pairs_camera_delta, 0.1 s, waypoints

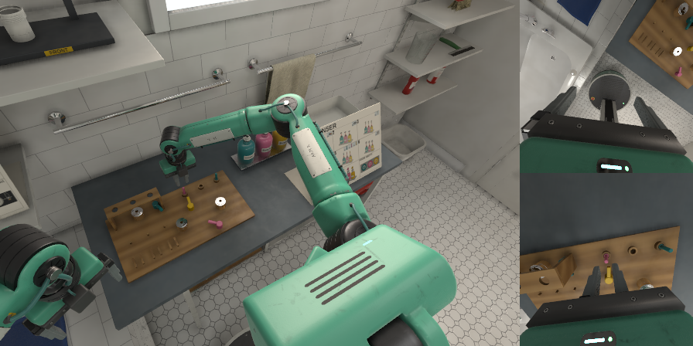R -288 29 1048, -8 62 78, 83 -39 40, 22. L -318 240 528, -8 63 77, 54 -63 56, 110. Base. Camera 957, 8 -63 -78

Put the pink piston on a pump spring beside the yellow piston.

R: position x=-2 y=+12 z=+13 rotation rx=-0.1 ry=+0.0 rz=-0.2 | L: position x=+0 y=+0 z=+0 rotation rx=+0.1 ry=+0.0 rz=+0.0 | base forward=+0 left=+1 turn_left=+0.1
